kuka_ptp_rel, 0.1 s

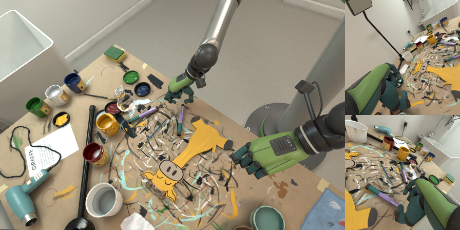R joints 60 7 -84 60 27 -58 87, 671 31 804, 5 20 -98, 97 -25 0, 17, tips 17 25 107, 17 69 108, 7 44 74, -10 40 66, -21 39 60. L joints 11 54 -10 116 34 -62 31, 548 356 969, 26 -1 -97, -97 0 -26, 20, tips 17 -22 106, 17 -72 108, 7 -43 74, -10 -40 66, -21 -39 59. Camera 686 489 1492, 3 -52 -86, -97 19 -15

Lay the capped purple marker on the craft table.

R: PTP_REL {A1 0.61, A2 2.31, A3 0.13, A4 4.73, A5 0.25, A6 -2.36, A7 -0.72}
R: GRIP(16.4)
L: GRIP(20.2)
